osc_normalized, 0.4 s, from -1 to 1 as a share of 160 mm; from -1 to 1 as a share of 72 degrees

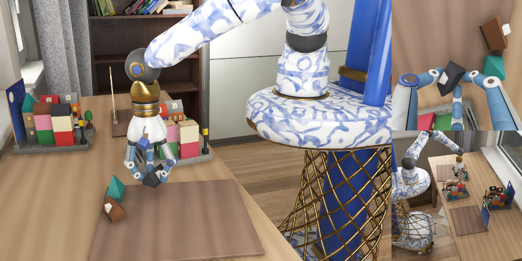R 526 130 59, 0 0 -100, 73 -68 0, 32, tips 0 -35 147, 15 10 146, -15 10 146. Base. Camera 617 835 447, -26 -89 -37, -96 28 -1

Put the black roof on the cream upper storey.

[-0.154, -0.164, 0.464, -0.001, 0.000, 0.369, 0.77, 0.000, 0.000, 0.000, 0.000, 0.000, 0.000, 0.000, 0.000, 0.000, 0.000, 0.000, 0.000]
